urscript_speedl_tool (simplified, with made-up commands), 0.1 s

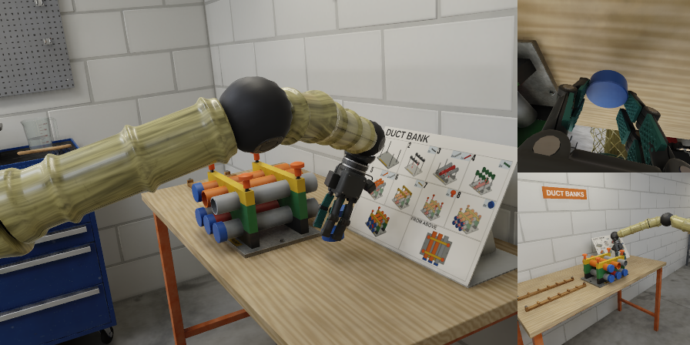R 123 449 1123, -45 89 -8, 18 0 -98, 53. Base. Camera 526, -3 25 97, 99 10 0

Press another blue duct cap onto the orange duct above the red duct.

speedl(in_tool([-0.280, 0.007, 0.079, 0.05, 0.26, -0.07]), a=5)
rq_move(156)
set_base([0.000, 0.000, 0.00])
